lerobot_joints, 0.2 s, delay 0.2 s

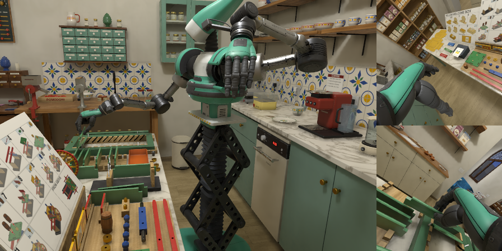R joints 28 28 -35 97 -5 -64 51, 602 -190 992, 36 -8 -93, 92 -17 36, 2, tips 14 38 124, 24 55 126, 7 55 125, -9 41 57, -21 40 52. L joints 76 131 -51 123 85 -83 52, 235 567 1279, 1 0 -100, -57 -82 0, 96, tips 15 12 123, 21 -106 124, 4 -106 125, -13 -107 122, -28 -104 102. Torso joints 381. Base. Camera 614 1180 1366, -37 -89 -25, -92 38 2
{"right_j1.pos": 28.4, "right_j2.pos": 28.1, "right_j3.pos": -34.9, "right_j4.pos": 97.4, "right_j5.pos": -5.0, "right_j6.pos": -63.7, "right_j7.pos": 51.3, "right_grip.pos": 2, "right_thumb_x.pos": 14.5, "right_thumb_y.pos": 37.8, "right_thumb_z.pos": 124.2, "right_index_x.pos": 23.7, "right_index_y.pos": 54.8, "right_index_z.pos": 125.7, "right_middle_x.pos": 6.7, "right_middle_y.pos": 55.4, "right_middle_z.pos": 124.8, "right_ring_x.pos": -9.4, "right_ring_y.pos": 41.0, "right_ring_z.pos": 57.0, "right_little_x.pos": -21.2, "right_little_y.pos": 40.2, "right_little_z.pos": 52.0, "left_j1.pos": 75.7, "left_j2.pos": 131.5, "left_j3.pos": -51.3, "left_j4.pos": 123.0, "left_j5.pos": 84.9, "left_j6.pos": -82.8, "left_j7.pos": 51.7, "left_grip.pos": 100, "left_thumb_x.pos": 15.1, "left_thumb_y.pos": 12.0, "left_thumb_z.pos": 123.1, "left_index_x.pos": 21.1, "left_index_y.pos": -105.7, "left_index_z.pos": 124.2, "left_middle_x.pos": 4.0, "left_middle_y.pos": -106.3, "left_middle_z.pos": 125.3, "left_ring_x.pos": -12.5, "left_ring_y.pos": -106.9, "left_ring_z.pos": 121.6, "left_little_x.pos": -28.2, "left_little_y.pos": -104.4, "left_little_z.pos": 102.2, "t1.pos": 380.9, "forward.pos": 0.0, "left.pos": 0.0, "turn_left.pos": 0.0}

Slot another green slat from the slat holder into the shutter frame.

{"right_j1.pos": 7.3, "right_j2.pos": 41.7, "right_j3.pos": -26.5, "right_j4.pos": 108.6, "right_j5.pos": -24.5, "right_j6.pos": -46.8, "right_j7.pos": 68.5, "right_grip.pos": 0, "right_thumb_x.pos": 15.8, "right_thumb_y.pos": 49.7, "right_thumb_z.pos": 120.1, "right_index_x.pos": 21.9, "right_index_y.pos": 48.3, "right_index_z.pos": 122.6, "right_middle_x.pos": 6.1, "right_middle_y.pos": 49.6, "right_middle_z.pos": 122.0, "right_ring_x.pos": -10.2, "right_ring_y.pos": 42.8, "right_ring_z.pos": 55.8, "right_little_x.pos": -21.0, "right_little_y.pos": 40.7, "right_little_z.pos": 51.5, "left_j1.pos": 75.7, "left_j2.pos": 131.4, "left_j3.pos": -51.2, "left_j4.pos": 122.9, "left_j5.pos": 84.9, "left_j6.pos": -82.8, "left_j7.pos": 51.7, "left_grip.pos": 100, "left_thumb_x.pos": 15.1, "left_thumb_y.pos": 12.0, "left_thumb_z.pos": 123.1, "left_index_x.pos": 21.1, "left_index_y.pos": -105.7, "left_index_z.pos": 124.2, "left_middle_x.pos": 4.0, "left_middle_y.pos": -106.3, "left_middle_z.pos": 125.3, "left_ring_x.pos": -12.5, "left_ring_y.pos": -106.9, "left_ring_z.pos": 121.6, "left_little_x.pos": -28.2, "left_little_y.pos": -104.4, "left_little_z.pos": 102.2, "t1.pos": 380.4, "forward.pos": 0.0, "left.pos": 0.1, "turn_left.pos": 0.0}
